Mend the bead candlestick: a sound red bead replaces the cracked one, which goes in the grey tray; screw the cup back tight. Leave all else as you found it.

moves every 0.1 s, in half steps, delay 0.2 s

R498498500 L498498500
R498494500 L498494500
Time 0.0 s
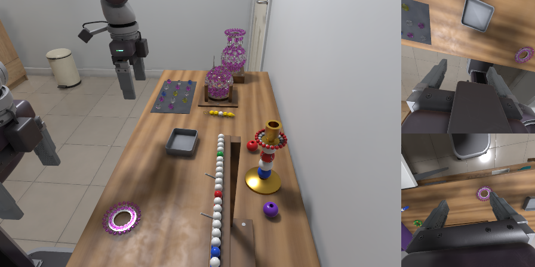C538 R431576314501600500506500600094e375485295 L454577399500600500495500400094e394488388

R498484500e500486500 L498484500e500486500
R498470500e500468500 L498468500e500468500
R498456500e500456500 L498454500e500456500
R496446497e496454499 L496446499e496454499
R498446498e494454499 L498446498e496454499
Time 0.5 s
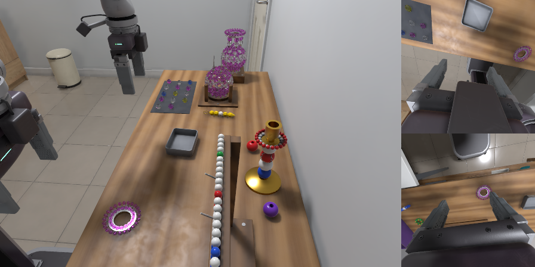C538 R431571314501600500506500600094e375479295 L454572399500600500495500400094e394482388

R498450500e498456500 L498450498e498454500
R498454500e500456500 L498454500e500456500
R498454500e500454500 L498454500e500454500
R498454500e500454500 L498454500e500454500
R498454500e500454500 L498454500e500456500
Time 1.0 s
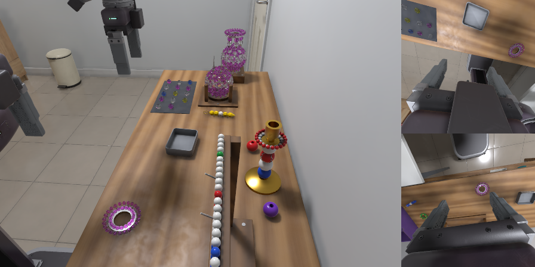C538 R431558314501600500506500600094e375468295 L454559399500600500495500400094e394470388

R498456500e500454500 L498454500e500456500
R496456499e500454500 L498454500e500456500
R496462499e502456500 L498460498e502456500
R498474498e506464501 L498474498e504466501
L498488500e502482500
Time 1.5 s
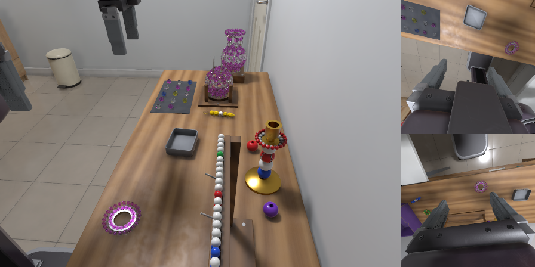C538 R431546314501600500506500600094e375456295 L454547399500600500495500400094e394459388

R498496500 L498496500
hold
hold
hold
B501500500
B507502501
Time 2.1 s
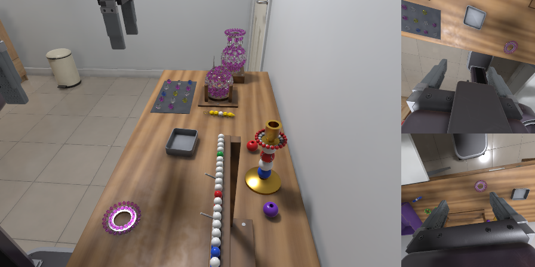C538 R431545314501600500506500600094e375453295 L454546399500600500495500400094e394457388

B517505504
B530509506
B541512508
B551514510
B558516511
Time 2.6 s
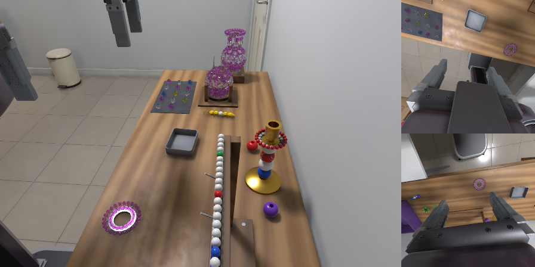C538 R439545317501600500505500600094e387453298 L460546402500600500496500400094e405457392

B562518512
B565519513
B564519513
B562518512
B558517511
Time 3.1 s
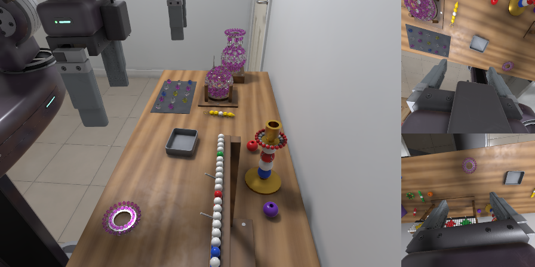C538 R473545329501600500500500600094e421453307 L490546414500600500500500400094e435456402

B550514510
B540512508
B530509506
B518505504
hold
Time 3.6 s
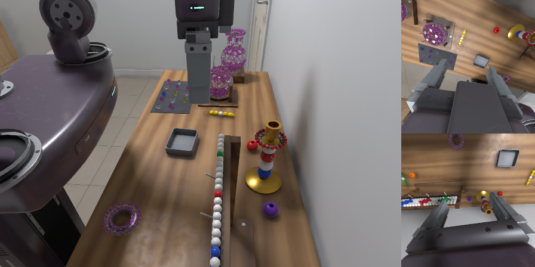C538 R500545340500600500497500600094e446453315 L515547426499600500504500400094e457456411

hold
hold
hold
hold
R504500501
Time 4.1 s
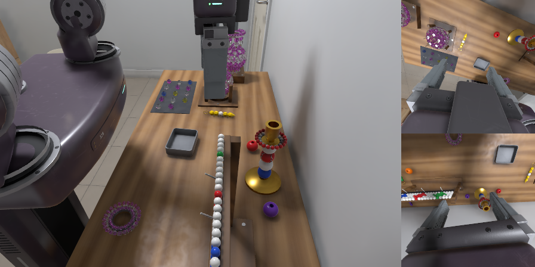C538 R502545341501600500496500600094e448453316 L516546427500600500504500400094e458456411

hold
hold
hold
hold
R504502501500506500462 L501504494498504498460
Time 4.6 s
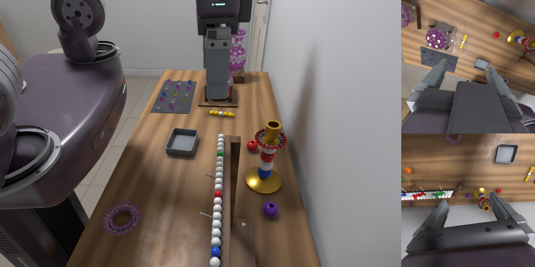C538 R503545341501600500496500600094e449453316 L517546427500600500504500400094e459456411

R509506504500512500500 L502514486497510495460
R519514509500522500500 L507526475495520491466
R524520514500530500500 L510534465492528488500
R528522515500534500500 L512538457490530488500
R532522516500536498500 L512542455490532486500
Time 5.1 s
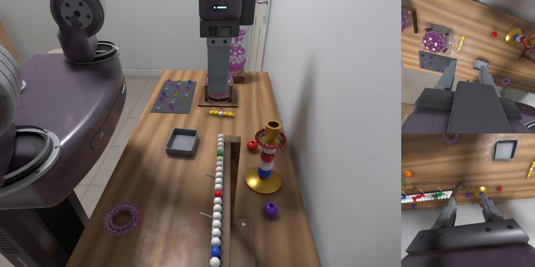C538 R506547342500600500508500600056e454455318 L518550423504600497494498400052e460457411

R532522516500536498500 L512542457490532486500
R530522515500536500500 L510542457488532486500
R530522515500536500500 L510542457488532486500
R531522518500538498500 L510542455491534484500
R531524518500538498500 L510544455491534484500
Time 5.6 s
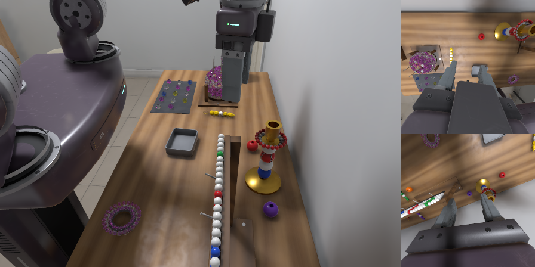C538 R514553347500600499539501592056e464459323 L522562412513598485465491407052e465460410

R532524516500536498500 L510542455490534486500
R530522515500536500500 L510542457488532486500
R530522515502536500500 L510542455488532486500
R530522515502536498500 L508542457490534486500
R532522516500536498500 L508542455490534486500
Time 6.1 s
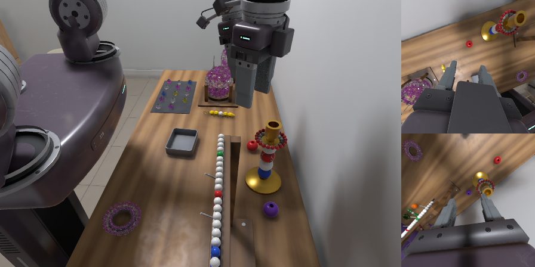C538 R523560352499600499568501573056e473465328 L525574401519594472438489422052e473466410

R532522516500536498500 L508542455488534486500
R530522515500536498500 L508542455488534486500
R528524515500538500500 L508542455488534486500
R524528514500536500500 L508542457488532486500
R520536512500534498500 L508542457488532486500
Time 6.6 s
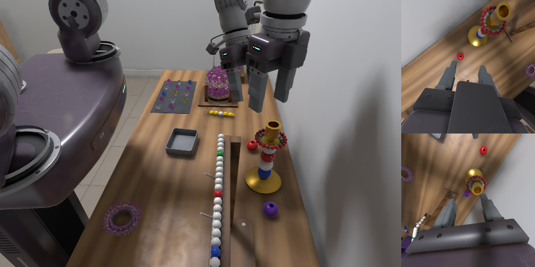C538 R531566356500600500588500547056e481471332 L528585390519589458416492446052e481477409

R517542509500532498500 L508544457488532486500
R509538504500526498500 L508552455486528485500
R504528501500524498500 L509560451484522487500
R498514500500554500500 L509570449483512491500
R498502500500590500500 L511576451483502493500
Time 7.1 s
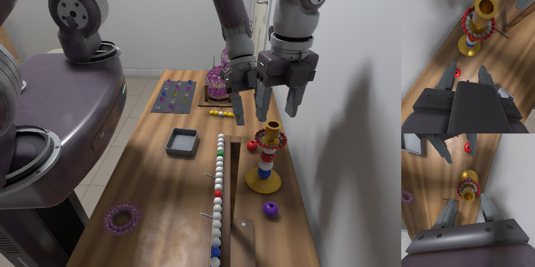C538 R536576359500600500598500520056e487478334 L531598378516581444404498471052e490493408

R498498498500608500500 L507562463485498493500
R498498498500606500500 L505540474491498496500
R496498499500568500500 L502518488494500497500
hold
R498498500498504500500 L498498500
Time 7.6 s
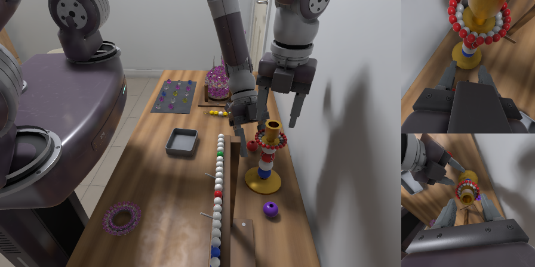C538 R536577359499600500583501445056e487478334 L533613369517574435403499474052e495508406

hold
hold
hold
hold
R496498497 L498496498
R494496497
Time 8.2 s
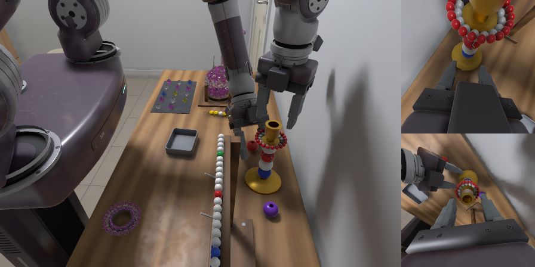C538 R536577359500600500581500441056e487479335 L533613369518573434403500474052e495508406

L496496497
hold
hold
hold
R498510502 L504504489e510504492
R499520504500500498487 L509508475e511508484
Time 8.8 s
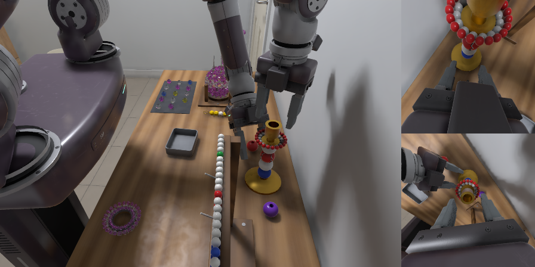C538 R536576358500600500581500441056e487478334 L533613369518573434403500474052e495508406

R500530502 L512512466e514516476
R498534500e506514501 L512516466e510520475
R498530500502500500500 L509518473
R498524500 L505518485
R498512500
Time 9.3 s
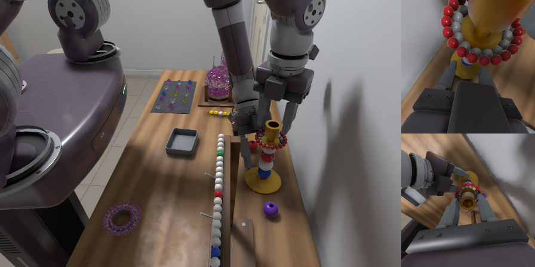C538 R536583359500600500581500441043e489482336 L536616362517573434403500474052e498512401

L498502498
hold
hold
hold
L498502500
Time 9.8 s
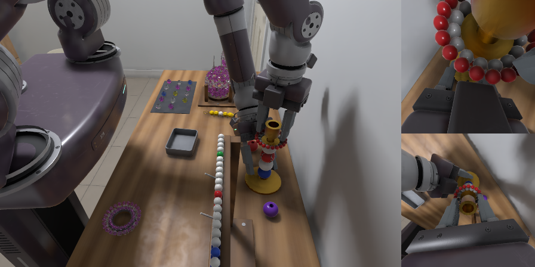C538 R536586359500600500581500441043e490483336 L537618360518573434403500474052e498513400

L498506500
L498508500
L498510500
hold
hold
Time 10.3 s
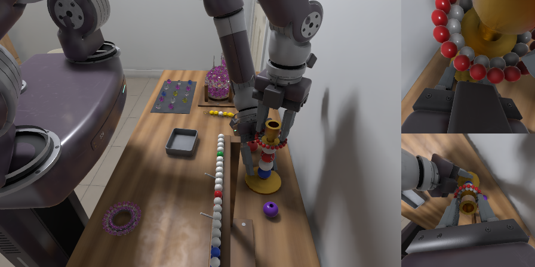C538 R536586359500600500581500441043e490483336 L537619361518572433403500474052e498515400

hold
hold
R500498500500500500479
L496512499
L496510499
hold
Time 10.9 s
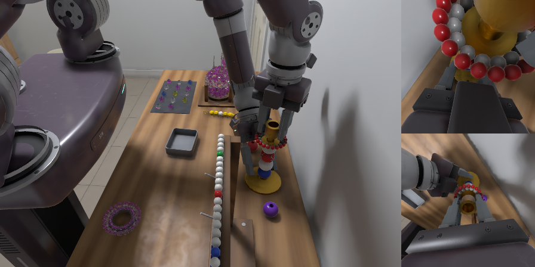C538 R536586359500600500581500441031e490483336 L537619361518572433403500474052e498515401

R498500500500492500500 L496508499
R498500500500454500500
R498500500500412500500
R498500500500390500500
R498500500500384500500
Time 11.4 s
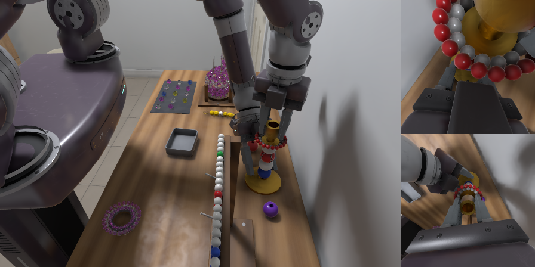C538 R536586359500600500595500469031e490483336 L537619361518572433403500474052e498515401

R498500500502386500500
R500500500502386500500
R500498500502386500500
R500498500502384500500
R500500500502384500500
